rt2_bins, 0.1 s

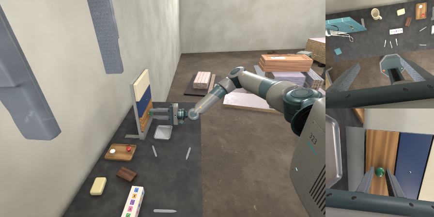R 711 -535 110, 100 -1 0, 0 -7 100, 37. L 561 200 625, 0 0 -100, 0 -100 0, 128. Base. Camera 448 355 691, 18 -84 -51, -98 -16 -8

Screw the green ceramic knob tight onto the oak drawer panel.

0 128 128 128 106 129 128 182 128 128 128 128 128 128 0 128 128 128
